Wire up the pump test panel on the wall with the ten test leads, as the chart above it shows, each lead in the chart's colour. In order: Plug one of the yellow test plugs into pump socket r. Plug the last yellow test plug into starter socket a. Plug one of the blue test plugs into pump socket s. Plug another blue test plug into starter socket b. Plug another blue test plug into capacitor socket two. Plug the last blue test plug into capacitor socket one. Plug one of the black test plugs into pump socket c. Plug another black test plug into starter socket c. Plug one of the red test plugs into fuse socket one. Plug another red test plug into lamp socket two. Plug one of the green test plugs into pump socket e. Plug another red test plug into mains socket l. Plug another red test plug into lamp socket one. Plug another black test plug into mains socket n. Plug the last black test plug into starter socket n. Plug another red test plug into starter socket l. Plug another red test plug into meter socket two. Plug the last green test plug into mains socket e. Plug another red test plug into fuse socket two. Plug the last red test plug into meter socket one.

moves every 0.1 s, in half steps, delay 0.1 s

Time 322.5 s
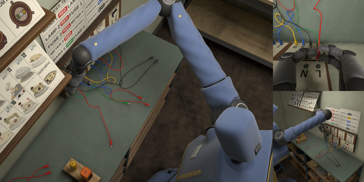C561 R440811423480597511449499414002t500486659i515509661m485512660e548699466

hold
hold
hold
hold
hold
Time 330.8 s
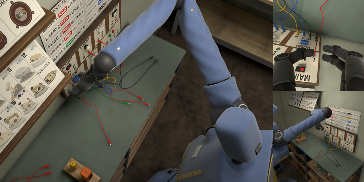C561 R451800413458589519476509403022t500477659i515521660m485521660e559689468

R539550445517434480500e489514502
R542550445517434480500e486514499
R542548445515436481500e480514496
R542548442515436481500e475514493
R541548443515436481500e472514492
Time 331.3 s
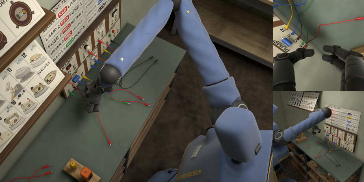C561 R462813399465593511536524410022t500477659i515521660m485521660e554691466

R542550445514434483500e472518492
R541550446511434485500e472518490
R542550445510434484500
R541550443508434482500
R541548443507434481500
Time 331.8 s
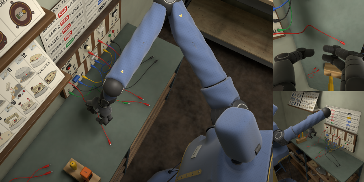C561 R473827385476597504584523451022t500477659i515521660m485521660e545695461

R541550443507432481500e455520476
R539548445508432482500e449514465
R539548445508432482500e445516461
R538544449505438485500e453520467
R533542455502444487500e459522472
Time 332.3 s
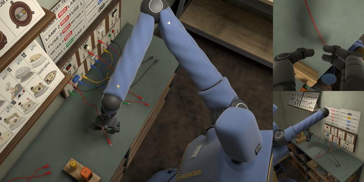C561 R484841371491600501599508511022t500477659i515521660m485521660e531698451

R530542461501452489500
R525542465501460492500
R517542477500472494500
R511540485499482496500
R505530493
